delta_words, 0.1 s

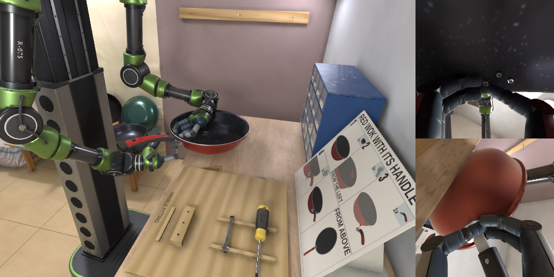R -115 497 871, 73 -40 56, -68 -54 50, 0, tips 0 -8 130, 12 2 129, -12 8 131. L -110 486 874, -73 38 -56, 55 -16 -82, 7, tips 0 12 129, 12 -12 131, -12 -11 130. Base. Camera 1439, 1 49 87, 100 -2 0

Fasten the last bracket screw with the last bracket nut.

R right 0 tipaway 0t500507496i500499499m500490494 L right 2 up 1 near 3 tipaway 24 ccw 14 tipleft 17 open 1t500500500i500500500m500499500 B500500500
